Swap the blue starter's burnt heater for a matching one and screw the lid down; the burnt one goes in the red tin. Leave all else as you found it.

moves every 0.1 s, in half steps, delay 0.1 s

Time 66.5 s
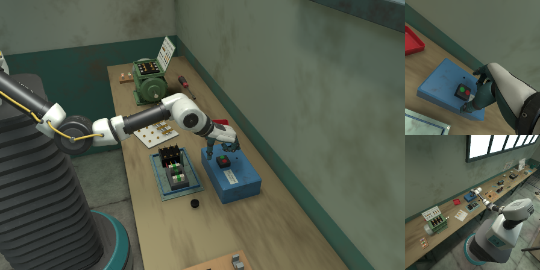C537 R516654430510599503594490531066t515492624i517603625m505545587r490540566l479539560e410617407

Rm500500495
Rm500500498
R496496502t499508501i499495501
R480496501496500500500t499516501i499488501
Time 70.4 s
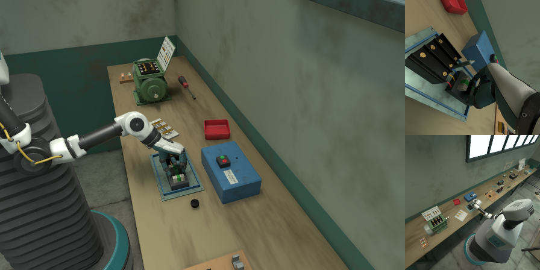C537 R475674428512593465595500532019t515523624i515570625m506543572r490540565l479539558e373637409

R498492502t504538485i505463484m500500497r500500497l501500497
R500486502i506463484m500500497r500500497
R500480502m500500497r500500497l500500498
R500472502m500500497r500500497l500500498
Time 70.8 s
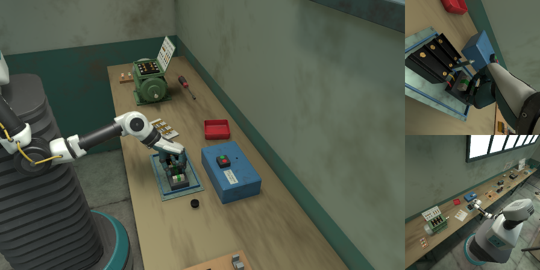C537 R475674428512593465595500531018t515524624i516570625m506544568r490540561l479539555e373637409

R498462502498498498500
R498454502498496498500m500500497r500501498l500501498
R494450502496492500500
R496438500494484498500
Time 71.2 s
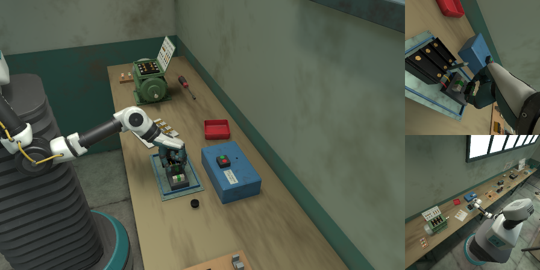C537 R475668428513593465594499533018t515523624i514570625m506544565r491540558l479539553e373637409

R508426496492476496500m500501499r499501499l500501499
R526428491492470496500
R553442483490466493500
R578466472490466493500r500502499l500501500
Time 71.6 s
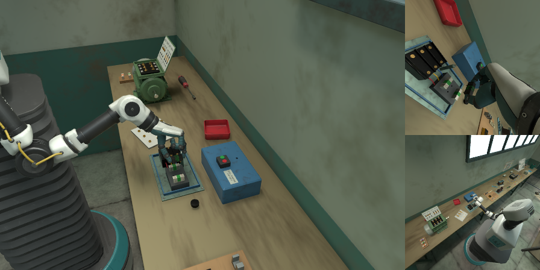C537 R477655427520591463589499546018t515523624i514570625m506544563r490541557l478541551e377636404

R590486467490468493500
R594494467492470494500
R582496470492474496500
R561496477494480496500
